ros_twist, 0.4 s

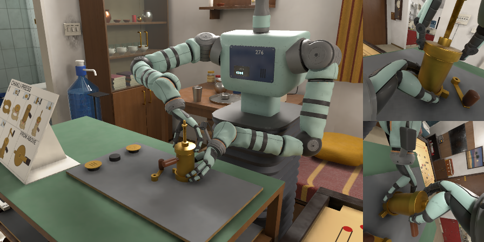R 488 -4 117, 39 8 -92, -22 98 -1, 59, tips 13 5 105, 20 76 105, 5 77 105. L 485 3 29, 66 -55 -51, -64 -77 -1, 60, tips 14 -1 106, 21 -71 106, 6 -76 105. Base. Camera 1153 536 494, -73 -61 -32, -64 77 -1

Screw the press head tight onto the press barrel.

right_twist: {linear: {x: -0.001, y: 0.007, z: -0.001}, angular: {x: 0.01, y: -0.01, z: -1.98}}
right_gripper: {position: 0.044}
right_thumb: {thumb_x: 0.000, thumb_y: 0.000, thumb_z: 0.000}
right_index: {index_x: 0.000, index_y: 0.000, index_z: 0.000}
right_middle: {middle_x: 0.000, middle_y: -0.002, middle_z: 0.001}
left_twist: {linear: {x: 0.000, y: 0.000, z: 0.000}, angular: {x: 0.00, y: 0.00, z: 0.00}}
left_gripper: {position: 0.045}
left_thumb: {thumb_x: 0.000, thumb_y: 0.000, thumb_z: 0.000}
left_index: {index_x: 0.000, index_y: 0.000, index_z: 0.000}
left_middle: {middle_x: 0.000, middle_y: 0.000, middle_z: 0.000}
cmd_vel: {linear: {x: 0.000, y: 0.000}, angular: {z: 0.000}}
